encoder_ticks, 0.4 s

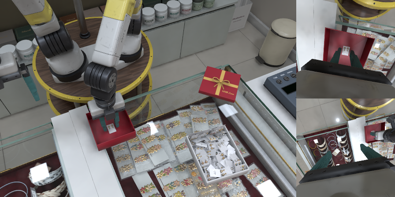R joints 2 2 -13 89 -9 87 -14, 470 -319 290, 0 0 -100, 0 100 0, 110. L joints -22 26 13 112 -18 49 44, 476 -78 25, 0 0 -100, 5 100 0, 34. Camera 1000 -177 861, -55 26 -79, 42 91 0
2069,2067,1906,3056,1951,3043,1886,110,1793,2347,2194,3325,1845,2601,2549,34

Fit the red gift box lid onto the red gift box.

2069,2067,1906,3056,1951,3043,1886,110,1872,2256,2216,3343,1869,2663,2378,74
